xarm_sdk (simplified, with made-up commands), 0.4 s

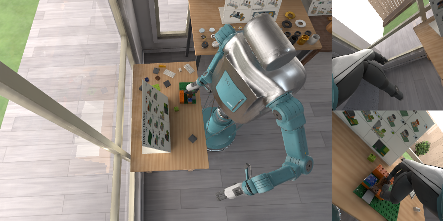R 216 -223 81, 0 -1 -100, 92 -39 0, 8, tips 18 31 107, 18 62 108, 7 44 64. L 400 439 282, 0 0 -100, -100 0 0, 96, tips 15 12 123, 21 -106 124, 4 -106 125. Base. Camera 648 279 1332, -15 -34 -93, -89 45 -2
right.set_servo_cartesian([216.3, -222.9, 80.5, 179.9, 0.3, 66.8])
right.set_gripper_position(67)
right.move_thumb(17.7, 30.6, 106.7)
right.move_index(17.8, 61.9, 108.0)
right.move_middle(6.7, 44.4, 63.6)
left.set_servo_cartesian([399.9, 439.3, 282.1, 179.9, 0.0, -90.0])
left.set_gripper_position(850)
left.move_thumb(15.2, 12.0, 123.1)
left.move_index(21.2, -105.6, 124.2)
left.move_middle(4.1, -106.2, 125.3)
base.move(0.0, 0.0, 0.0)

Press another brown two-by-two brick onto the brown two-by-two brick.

right.set_servo_cartesian([215.9, -222.2, 71.9, 180.0, -0.3, 66.1])
right.set_gripper_position(0)
right.move_thumb(17.8, 36.7, 103.4)
right.move_index(18.9, 54.3, 104.4)
right.move_middle(6.7, 44.4, 63.5)
left.set_servo_cartesian([399.8, 439.2, 281.8, 179.9, 0.0, -90.0])
base.move(0.0, -0.1, 0.0)
